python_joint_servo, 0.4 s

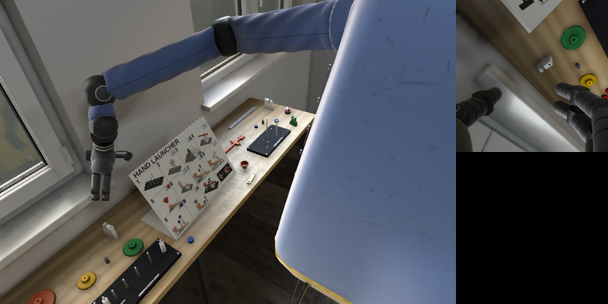R joints 77 14 -91 88 -69 -27 21, 837 132 1003, 32 16 -94, -71 69 -12, 81, tips 0 -58 177, 15 45 178, -15 45 178. Torso joints 911. Base. Camera 8 454 1701, 50 -61 -62, -81 -58 -8
arm.servo_j([1.339, 0.246, -1.595, 1.529, -1.204, -0.477, 0.358])
arm.gripper.move(0.081)
arm.move_thumb(0.000, -0.058, 0.177)
arm.move_index(0.015, 0.045, 0.178)
arm.move_middle(-0.015, 0.045, 0.178)
torso.move(0.911)
base.move(0.000, 0.000, 0.000)

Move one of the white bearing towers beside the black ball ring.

arm.servo_j([1.284, 0.107, -1.589, 1.232, -1.279, -0.317, 0.692])
arm.gripper.move(0.048)
arm.move_thumb(0.000, -0.042, 0.177)
arm.move_index(0.015, 0.026, 0.178)
arm.move_middle(-0.015, 0.026, 0.178)
torso.move(0.909)
